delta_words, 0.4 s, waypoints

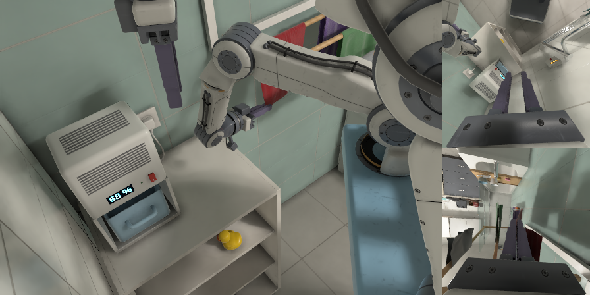R 59 685 843, 70 25 66, -69 0 73, 2. L -95 259 372, -7 99 7, 8 8 -99, 21. Camera 1737, -9 71 70, 99 12 0

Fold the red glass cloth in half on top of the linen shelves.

R left 27 up 20 near 77 tipnear 14 ccw 1 tipleft 14 open 1 L left 57 down 58 away 25 tipaway 7 ccw 18 tipleft 4
